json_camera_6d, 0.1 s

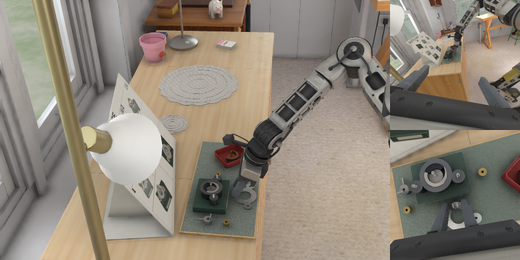R 116 163 1445, -34 73 60, 16 -58 80, 27. L 124 319 854, 0 -34 94, 92 38 14, 110. Base. Camera 1015, -5 -81 -58
{"right": {"position": [0.116, 0.163, 1.445], "rotation": [-0.926, -0.371, -0.076, 0.165, -0.577, 0.800], "gripper": 0.027}, "left": {"position": [0.124, 0.319, 0.854], "rotation": [0.402, -0.861, -0.313, 0.916, 0.379, 0.135], "gripper": 0.110}, "base": [0.000, 0.000, 0.000]}

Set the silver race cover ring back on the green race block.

{"right": {"position": [0.115, 0.168, 1.450], "rotation": [-0.924, -0.372, -0.084, 0.164, -0.586, 0.794], "gripper": 0.027}, "left": {"position": [0.125, 0.319, 0.854], "rotation": [0.403, -0.860, -0.313, 0.915, 0.379, 0.136], "gripper": 0.110}, "base": [0.000, 0.000, 0.000]}
